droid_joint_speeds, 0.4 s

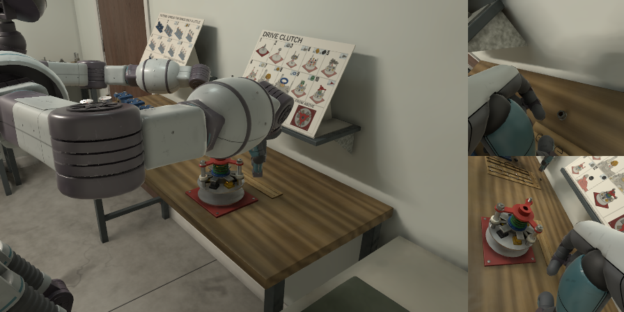R joints 26 98 -10 113 118 -52 -39, 559 -452 208, 0 -1 -100, 62 79 -1, 15, tips 24 33 133, 26 84 135, 9 55 92. L joints 94 36 -77 83 40 -97 97, 865 265 80, -1 0 -100, -57 -82 0, 15, tips 24 -33 133, 26 -82 135, 8 -54 93. Torso joints 493. Base. Camera -63 -1185 702, 54 73 -42, 80 -60 0

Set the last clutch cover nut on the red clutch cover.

[0.03, 0.01, -0.03, 0.01, 0.01, 0.01, -0.01, 0.87, 0.000, 0.000, 0.000, 0.000, 0.000, 0.000, 0.000, 0.000, 0.000, 0.03, -0.21, -0.01, -0.57, 0.01, -0.05, 0.23, 0.88, 0.000, 0.000, 0.000, 0.000, 0.000, 0.000, 0.000, 0.000, 0.000, -0.002, 0.000, 0.000, 0.000]
